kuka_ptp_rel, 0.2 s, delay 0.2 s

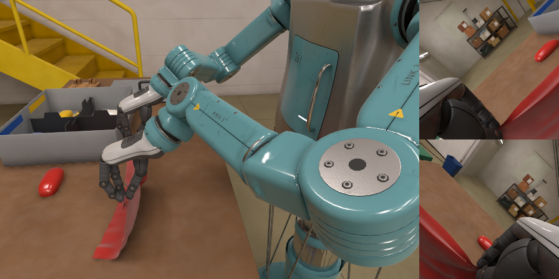R joints 45 24 -57 108 9 -82 57, 515 -85 162, 17 1 -99, 98 5 17, 0, tips 13 38 125, 21 52 126, 4 51 126. L joints 61 38 -78 111 19 -74 73, 516 131 163, 17 -1 -99, -98 5 -17, 0, tips 14 -36 125, 17 -50 125, 4 -50 126. Torso joints 397. Base. Camera 420 583 510, -13 -87 -48, -99 15 0

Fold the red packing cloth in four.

R: PTP_REL {A1 -1.71, A2 0.17, A3 -1.41, A4 1.61, A5 -2.11, A6 -0.56, A7 1.59}
R: GRIP(0.4)
L: PTP_REL {A1 -2.11, A2 1.20, A3 -0.83, A4 2.27, A5 -3.04, A6 -0.34, A7 1.70}
